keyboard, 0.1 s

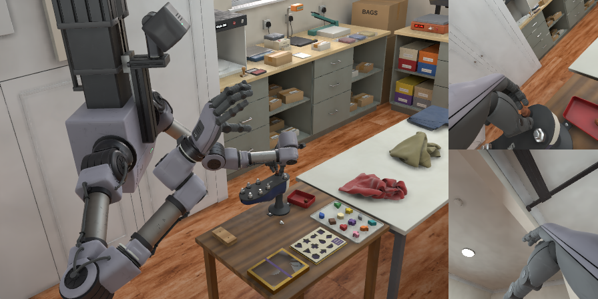R 21 402 975, 95 -9 29, -2 -97 -23, 96, tips 15 -12 123, 26 105 124, 5 106 125, -16 106 122, -40 102 103. L 169 1042 1773, 0 100 0, 45 0 -89, 25, tips 16 -27 124, 22 -66 126, 5 -66 125, -12 -42 59, -28 -39 54. Base. Camera 1232, -3 46 89, 100 7 0

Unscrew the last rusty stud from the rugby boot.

L> e12 x1 middle 0 1 1 ring 0 0 2 little 0 0 2
